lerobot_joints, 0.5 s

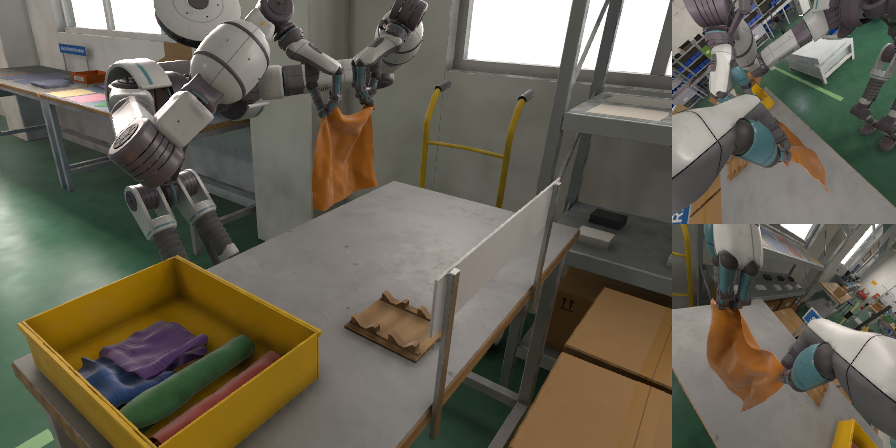R joints 114 31 -48 117 70 -105 48, 641 -15 1213, 0 0 -100, 90 43 0, 0, tips 18 58 151, 27 68 156, 5 60 154. L joints 126 51 -66 98 127 -94 -47, 637 183 1214, 0 0 -100, 25 97 0, 0, tips 21 -53 154, 28 -70 155, 5 -62 154. Torso joints 388. Base. Camera 1440 -954 1465, -57 71 -42, 78 63 1
{"right_j1.pos": 114.4, "right_j2.pos": 30.6, "right_j3.pos": -48.3, "right_j4.pos": 117.3, "right_j5.pos": 70.2, "right_j6.pos": -105.4, "right_j7.pos": 48.3, "right_grip.pos": 0, "right_thumb_x.pos": 17.7, "right_thumb_y.pos": 58.3, "right_thumb_z.pos": 151.2, "right_index_x.pos": 27.1, "right_index_y.pos": 68.0, "right_index_z.pos": 155.6, "right_middle_x.pos": 4.7, "right_middle_y.pos": 59.8, "right_middle_z.pos": 154.5, "left_j1.pos": 125.6, "left_j2.pos": 50.9, "left_j3.pos": -65.8, "left_j4.pos": 97.8, "left_j5.pos": 127.1, "left_j6.pos": -93.5, "left_j7.pos": -47.0, "left_grip.pos": 0, "left_thumb_x.pos": 20.8, "left_thumb_y.pos": -52.9, "left_thumb_z.pos": 153.6, "left_index_x.pos": 27.7, "left_index_y.pos": -70.4, "left_index_z.pos": 155.0, "left_middle_x.pos": 4.9, "left_middle_y.pos": -62.1, "left_middle_z.pos": 154.0, "t1.pos": 387.6, "forward.pos": 0.0, "left.pos": 0.0, "turn_left.pos": 0.0}

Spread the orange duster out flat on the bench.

{"right_j1.pos": 114.5, "right_j2.pos": 30.6, "right_j3.pos": -47.9, "right_j4.pos": 118.5, "right_j5.pos": 71.0, "right_j6.pos": -106.2, "right_j7.pos": 49.4, "right_grip.pos": 0, "right_thumb_x.pos": 25.1, "right_thumb_y.pos": 81.0, "right_thumb_z.pos": 140.4, "right_index_x.pos": 29.1, "right_index_y.pos": 46.2, "right_index_z.pos": 146.4, "right_middle_x.pos": 6.6, "right_middle_y.pos": 51.0, "right_middle_z.pos": 149.7, "left_j1.pos": 125.4, "left_j2.pos": 51.8, "left_j3.pos": -65.3, "left_j4.pos": 99.5, "left_j5.pos": 127.5, "left_j6.pos": -93.2, "left_j7.pos": -46.1, "left_grip.pos": 0, "left_thumb_x.pos": 24.7, "left_thumb_y.pos": -83.6, "left_thumb_z.pos": 140.0, "left_index_x.pos": 28.6, "left_index_y.pos": -49.4, "left_index_z.pos": 145.9, "left_middle_x.pos": 6.4, "left_middle_y.pos": -53.2, "left_middle_z.pos": 149.0, "t1.pos": 387.6, "forward.pos": 10.6, "left.pos": 0.0, "turn_left.pos": 0.0}
